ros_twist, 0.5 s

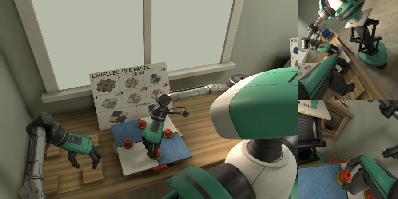R 397 58 87, 0 -1 -100, -54 84 -1, 37, tips 15 21 124, 24 72 125, 7 73 125, -10 41 66, -21 39 59. L 439 340 157, 1 1 -100, 44 90 1, 42, tips 15 -18 124, 24 -75 126, 6 -75 125, -10 -40 66, -21 -39 60. Base. Camera -77 410 798, 66 -45 -60, -56 -83 0

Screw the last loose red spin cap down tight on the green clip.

right_twist: {linear: {x: -0.002, y: -0.003, z: 0.002}, angular: {x: 0.00, y: 0.01, z: 2.00}}
right_gripper: {position: 0.037}
right_thumb: {thumb_x: 0.000, thumb_y: 0.000, thumb_z: 0.000}
right_index: {index_x: 0.000, index_y: 0.000, index_z: 0.000}
right_middle: {middle_x: 0.000, middle_y: 0.000, middle_z: 0.000}
right_ring: {ring_x: 0.000, ring_y: 0.000, ring_z: 0.000}
right_little: {little_x: 0.000, little_y: 0.000, little_z: 0.000}
left_twist: {linear: {x: 0.000, y: 0.000, z: 0.000}, angular: {x: 0.00, y: 0.00, z: 0.00}}
left_gripper: {position: 0.041}
left_thumb: {thumb_x: 0.000, thumb_y: 0.000, thumb_z: 0.000}
left_index: {index_x: 0.000, index_y: 0.000, index_z: 0.000}
left_middle: {middle_x: 0.000, middle_y: 0.000, middle_z: 0.000}
left_ring: {ring_x: 0.000, ring_y: 0.000, ring_z: 0.000}
left_little: {little_x: 0.000, little_y: 0.000, little_z: 0.000}
cmd_vel: {linear: {x: 0.000, y: 0.000}, angular: {z: 0.000}}
